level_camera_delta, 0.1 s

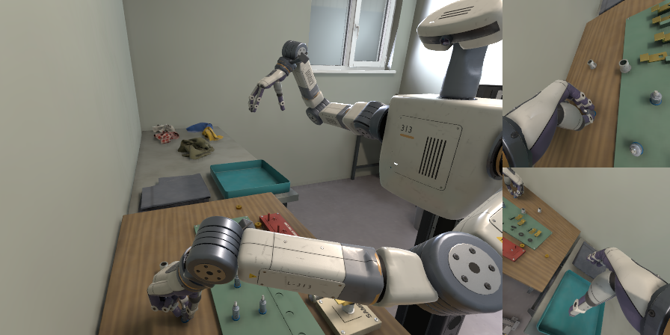R 64 125 973, 0 100 0, -94 0 -34, 96, tips 15 -12 123, 21 106 124, 4 106 125, -13 107 122, -28 104 102. L -127 429 372, 0 100 0, 83 0 -55, 6, tips 15 -35 125, 24 -55 127, 6 -57 126, -10 -40 66, -22 -39 60. Base. Camera 457, 0 35 94, 100 0 0

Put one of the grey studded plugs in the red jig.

R500500500 L500500500500500500494t500496498i500500498m500500498r500500498l501500498
